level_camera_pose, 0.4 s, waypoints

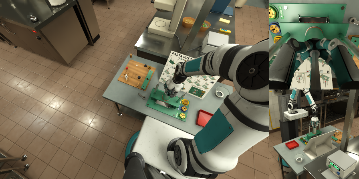R 256 693 354, -1 100 -1, -22 1 97, 22, tips 0 -18 147, 19 -6 147, 11 16 147, -11 15 147, -17 -5 146. Base. Camera 889, 0 88 47, 100 0 0
R564673339499600499478501597022t500500500i500500500m500500500r500500500l500500500 B500500500

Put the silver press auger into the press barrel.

R564673339499600499478501597055t500481499i515495500m512515499r489515499l482493500
